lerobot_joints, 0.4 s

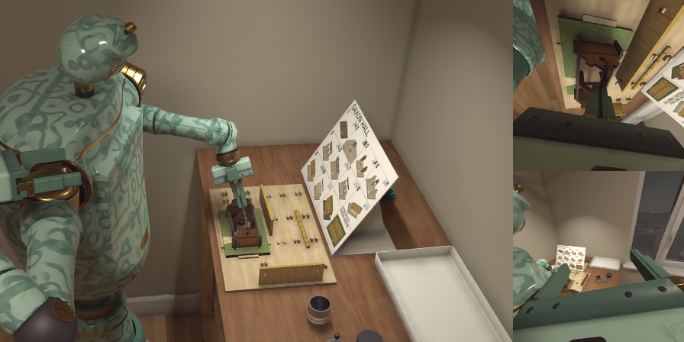R joints 86 66 56 144 -96 144 -5, 107 -296 624, 84 53 -8, 53 -82 21, 110. L joints -20 44 8 121 80 -81 -42, 337 335 100, 36 -32 -88, 92 26 28, 3. Torso joints 418. Base. Camera 500 -1187 1276, -7 82 -57, 99 11 5
{"right_j1.pos": 86.3, "right_j2.pos": 66.2, "right_j3.pos": 55.5, "right_j4.pos": 143.5, "right_j5.pos": -96.3, "right_j6.pos": 144.3, "right_j7.pos": -5.0, "right_grip.pos": 100, "left_j1.pos": -20.2, "left_j2.pos": 43.6, "left_j3.pos": 8.4, "left_j4.pos": 120.8, "left_j5.pos": 80.1, "left_j6.pos": -81.3, "left_j7.pos": -41.6, "left_grip.pos": 3, "t1.pos": 417.5, "forward.pos": 0.0, "left.pos": 0.0, "turn_left.pos": 0.0}

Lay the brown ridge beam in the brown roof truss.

{"right_j1.pos": 86.2, "right_j2.pos": 66.1, "right_j3.pos": 55.5, "right_j4.pos": 143.5, "right_j5.pos": -96.3, "right_j6.pos": 144.3, "right_j7.pos": -5.0, "right_grip.pos": 100, "left_j1.pos": -8.0, "left_j2.pos": 50.9, "left_j3.pos": -1.4, "left_j4.pos": 112.0, "left_j5.pos": 96.4, "left_j6.pos": -92.4, "left_j7.pos": -31.9, "left_grip.pos": 0, "t1.pos": 417.7, "forward.pos": 0.2, "left.pos": 0.0, "turn_left.pos": 0.0}
